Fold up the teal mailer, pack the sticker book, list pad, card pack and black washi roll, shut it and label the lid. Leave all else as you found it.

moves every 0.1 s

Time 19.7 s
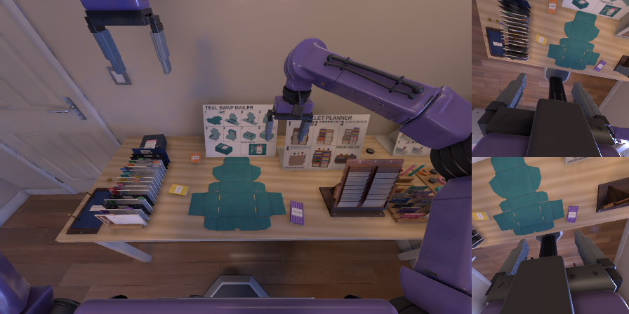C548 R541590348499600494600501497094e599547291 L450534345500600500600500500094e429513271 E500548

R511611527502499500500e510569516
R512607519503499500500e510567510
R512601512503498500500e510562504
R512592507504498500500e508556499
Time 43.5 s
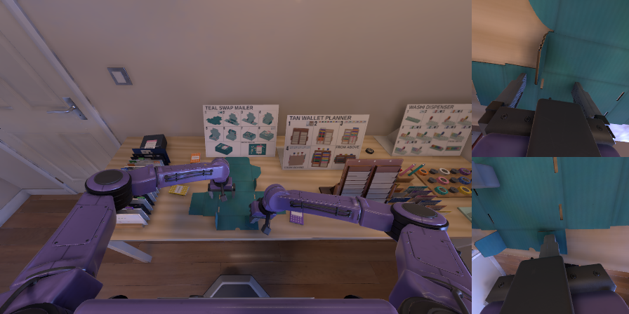C548 R519676315466594500594534501000e611601284 L486678345500600500600500501094e420592304 E500548

hold
R501491501500500499500
R503479501500500497500
R511464501500500493500e507481502
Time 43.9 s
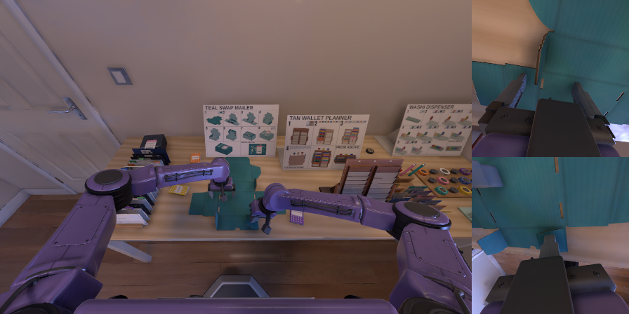C548 R519673314467594500594533501000e612599284 L486678345500600500600500501094e420592303 E500548

R520455503500500490500
R528460508500500488500
R535471515500500488540
R544482525499500488540
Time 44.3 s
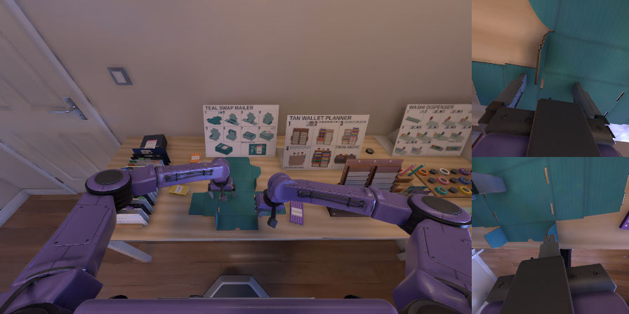C548 R527662316478598500598522501016e614592284 L486678345500600500600500500094e420592303 E500548

R551489533499500488540e510485494
R556496540499500489525e510490492
R556502541500500491500e508495492
R551508539500500494500
